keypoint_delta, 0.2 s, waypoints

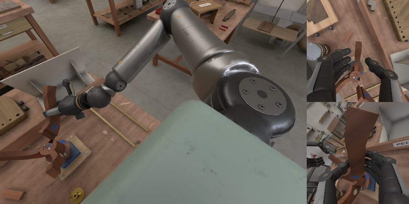R -397 451 257, -92 39 -1, 25 60 76, 29, tips 0 -25 144, 23 21 147, 0 21 147, -23 22 147. L -558 414 96, -27 95 -13, -37 2 93, 35, tips 0 27 145, 23 -25 147, 0 -25 147, -23 -26 146. Base. Head -46 56. Camera 1506, 0 83 55, 100 0 0

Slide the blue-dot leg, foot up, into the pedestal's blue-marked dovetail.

R492507496500490500485470482t500533484i500483493m500482493r500481493 L500500500498500504502500496t500500500i500501500m500501500r500500500 B500500500
